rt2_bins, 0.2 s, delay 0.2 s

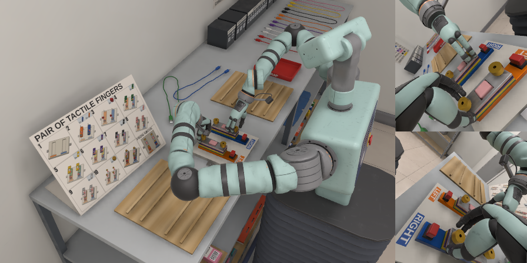R 384 -49 915, 0 -2 -100, 29 96 -2, 33, tips 12 16 104, 18 63 105, 3 62 105. L 471 58 916, 0 1 -100, 3 100 1, 33, tips 12 -17 105, 18 -62 105, 3 -63 106. Base. Camera 11 926 1847, 36 -64 -68, -87 -50 1

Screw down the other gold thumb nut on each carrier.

0 128 128 128 128 129 206 146 128 128 128 128 128 128 128 128 128 128 128 127 128 128 206 150 128 128 128 128 128 128 128 128 128 128 128 128
